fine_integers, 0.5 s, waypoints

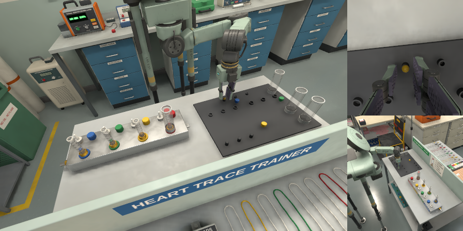R 534 155 43, 0 0 -100, 11 99 0, 24. Base. Camera 1040 -175 521, -69 11 -71, 26 96 -11
53416,15542,4322,1671,31352,16,2428,0,0,0

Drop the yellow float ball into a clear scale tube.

53416,15542,3322,1750,31334,-62,2431,37,43,-4
